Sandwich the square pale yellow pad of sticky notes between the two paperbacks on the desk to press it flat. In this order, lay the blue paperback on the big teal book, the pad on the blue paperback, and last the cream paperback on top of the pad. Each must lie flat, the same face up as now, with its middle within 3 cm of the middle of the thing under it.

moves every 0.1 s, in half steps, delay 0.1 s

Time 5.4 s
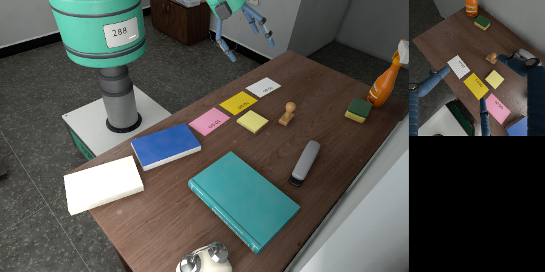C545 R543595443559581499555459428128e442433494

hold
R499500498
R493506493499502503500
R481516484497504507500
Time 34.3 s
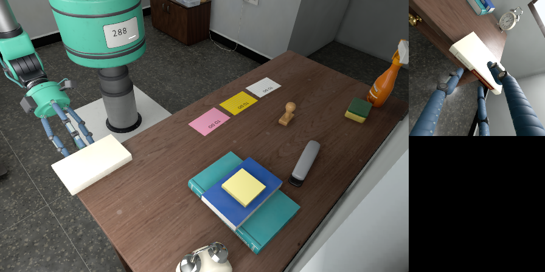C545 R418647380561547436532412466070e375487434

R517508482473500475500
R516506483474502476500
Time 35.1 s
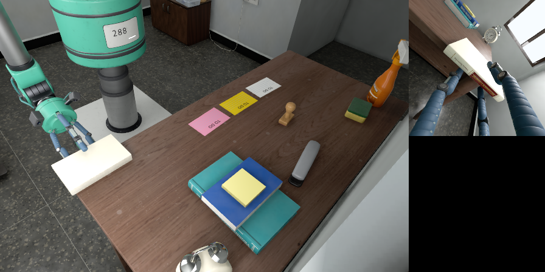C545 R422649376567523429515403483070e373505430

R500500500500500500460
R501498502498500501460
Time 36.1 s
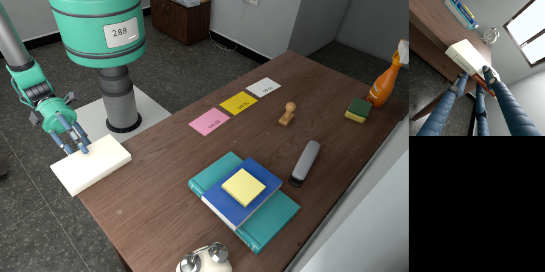C545 R422649376567521429515402484040e373505430

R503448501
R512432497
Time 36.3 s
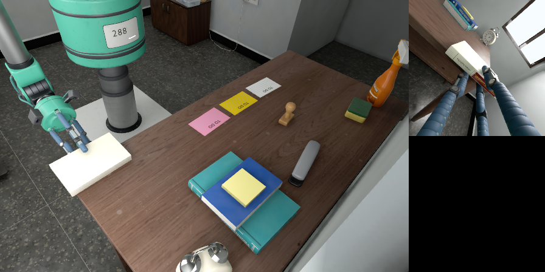C545 R422644376567522429515402484034e373500431

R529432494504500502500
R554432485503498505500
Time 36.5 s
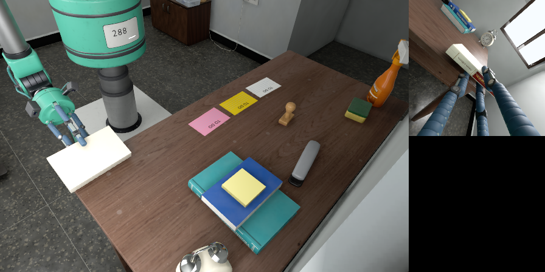C545 R425637375567524429516403483036e377492433

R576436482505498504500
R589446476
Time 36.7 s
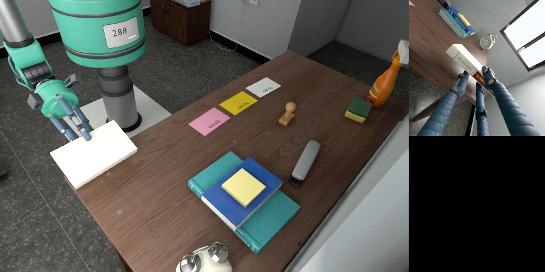C545 R432630373566527430518404481036e385483435

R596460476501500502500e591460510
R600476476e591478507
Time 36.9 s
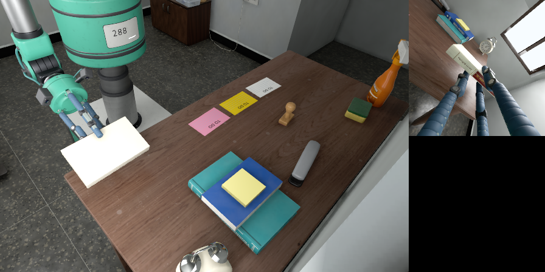C545 R442626371566528430519404480037e395478436

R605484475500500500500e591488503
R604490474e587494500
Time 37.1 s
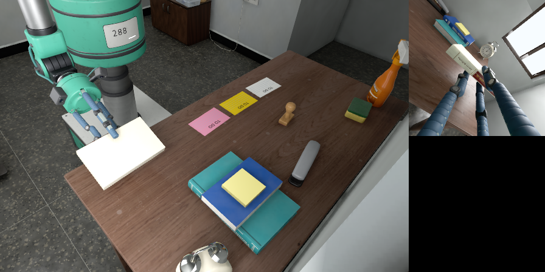C545 R453624368566528430520404479037e405477437

R604490474500498500500e584496502
R605490475e583496505
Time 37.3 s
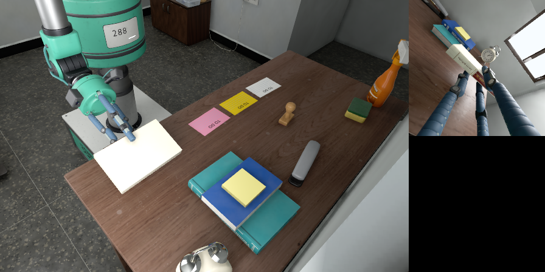C545 R464623365566529430520404479034e414476437

R605490473500500500500e581496506
R605490473500500500500e578496508
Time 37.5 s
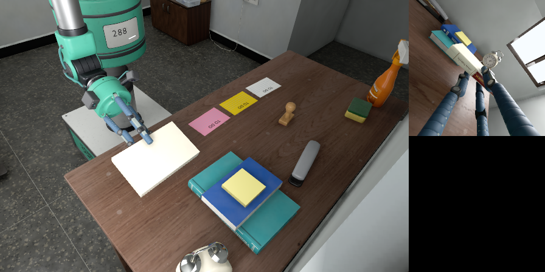C545 R476622362566529430520404479034e422475438

R604492474501500502500e574498509
R605490473
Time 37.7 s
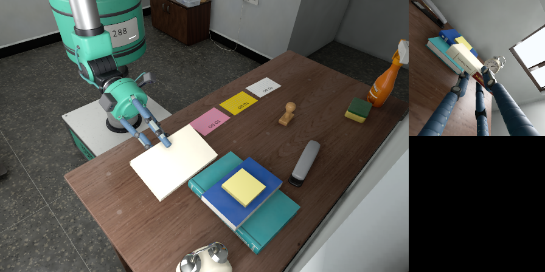C545 R486622360565530430521405478034e430475439

R605488473
R604490474500498500500
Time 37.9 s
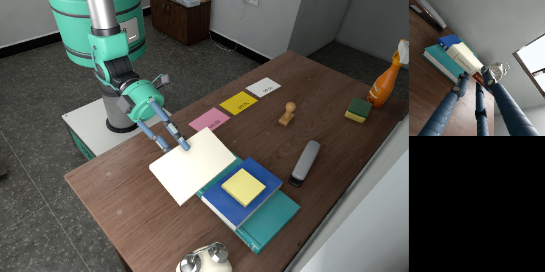C545 R498621357565530430521405478034e438475440

R604490474
R596492476500500500500
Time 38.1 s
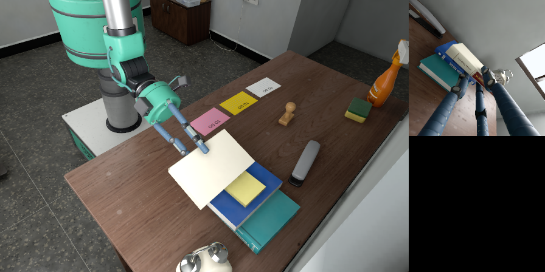C545 R509620354565531431522405478034e444475441

R581492478500500500500
R556494484
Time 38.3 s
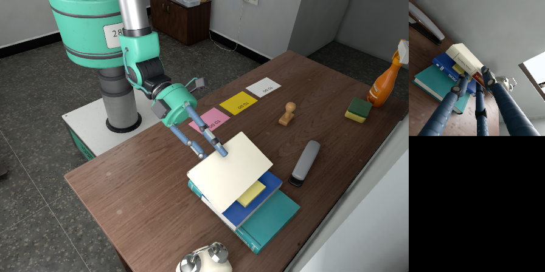C545 R518619352565531431522405477034e449476442

R533494489500500500500
R514494496
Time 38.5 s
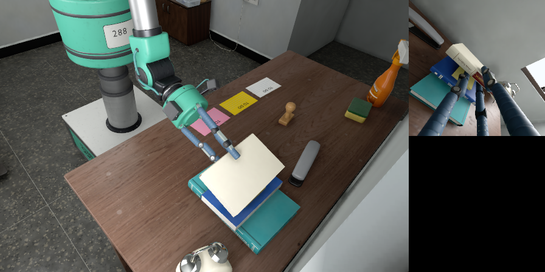C545 R522619351565532431522405477034e452476442

hold
R500500500
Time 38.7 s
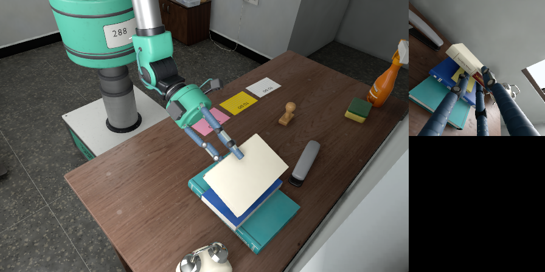C545 R522619351565532431522405477034e452476442

hold
R500502500
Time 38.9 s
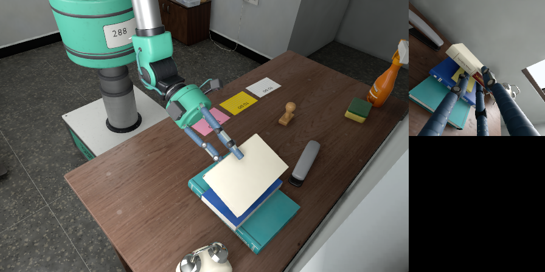C545 R522619351565532431522405477034e452476442

R499518503499502498500
R500534504497502499500
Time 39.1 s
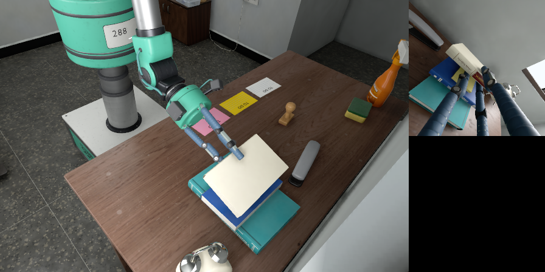C545 R522620351565532431522405477034e452477442

R500538504497502499500
R501524502497502499516
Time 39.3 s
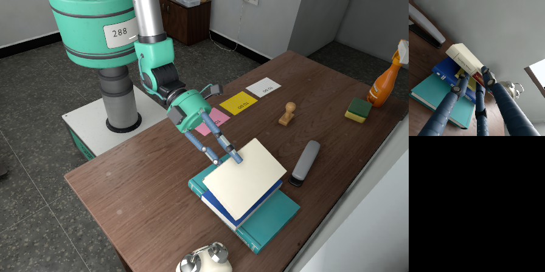C545 R523625351564531430522405478033e454481441

R498514501
R500504500500500500500
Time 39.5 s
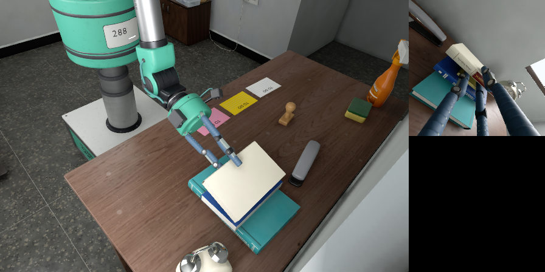C545 R523626351564531429522405478033e455483440

hold
hold
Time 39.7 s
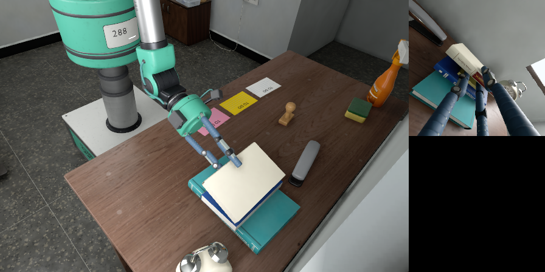C545 R523626351564531430522405478045e454483440

hold
R498498501503500501500
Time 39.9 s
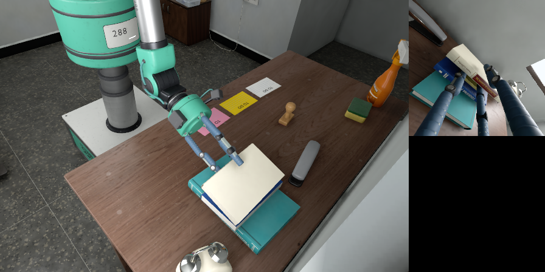C545 R523626351564531430521405478050e454483440

R500498500511500510500
R501498497520500518500
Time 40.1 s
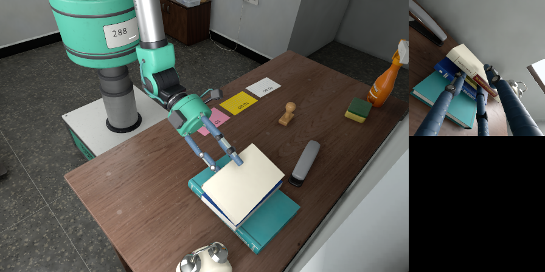C545 R522627351563535431524406475050e454481441

R503498498526500524500
R498504501528500523500
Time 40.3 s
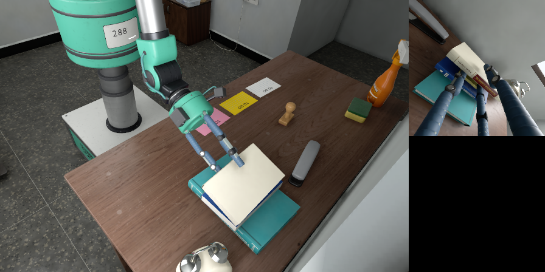C545 R523627351560546434531411466050e454475442

R494504506518500515500
R487510513
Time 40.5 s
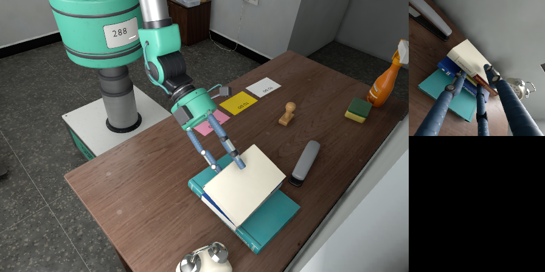C545 R522627351557554438536416460050e453471443

R484512519
R482506520
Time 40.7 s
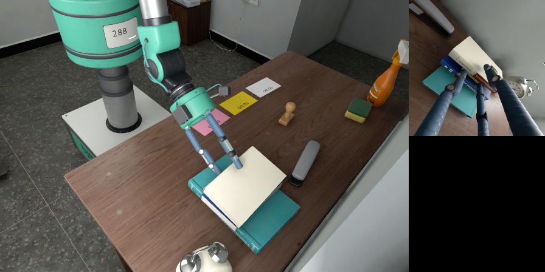C545 R521628353557555438537416460050e453471444

R480502522
R479500523
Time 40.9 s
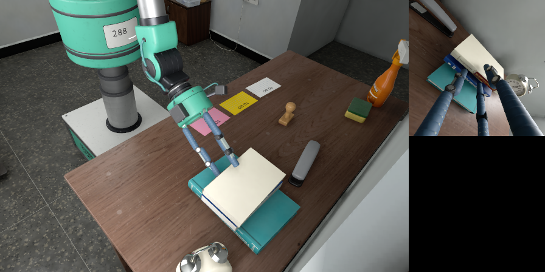C545 R519629355557555438537416460050e452470444

R479498523
R480498522
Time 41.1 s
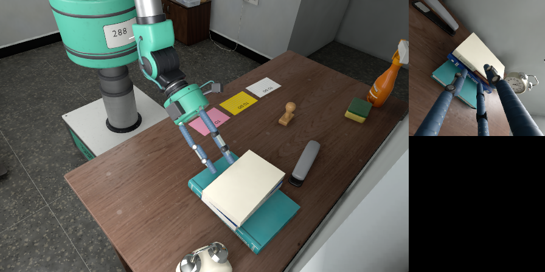C545 R516628358557554438537416460050e451469445

R488502515
R496500505
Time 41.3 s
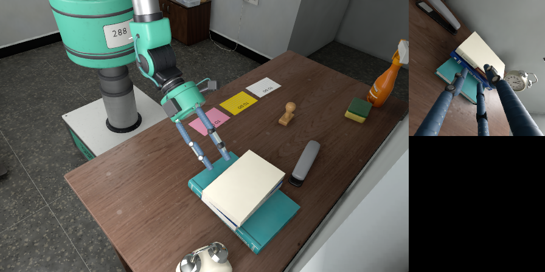C545 R515629360557554438537416460050e451469445

hold
hold
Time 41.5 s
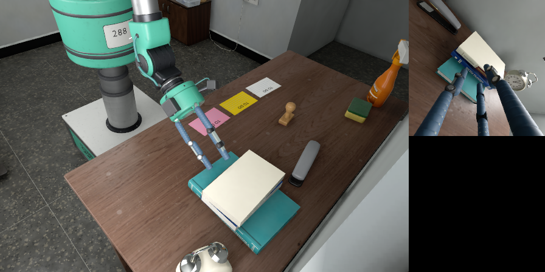C545 R515629360557555438537416460050e450469445

R486472516501500502505
R471446532501500502529
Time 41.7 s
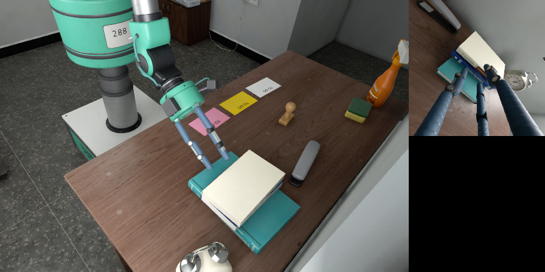C545 R514627361556555438537417459050e450467447

R460434546
R455448549500500500540
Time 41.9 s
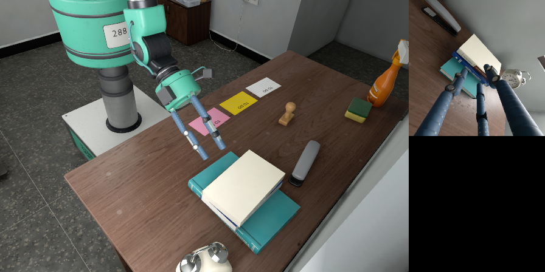C545 R510620365556555438537417459050e446460451

R453452550500500500540
R452450551500500500540
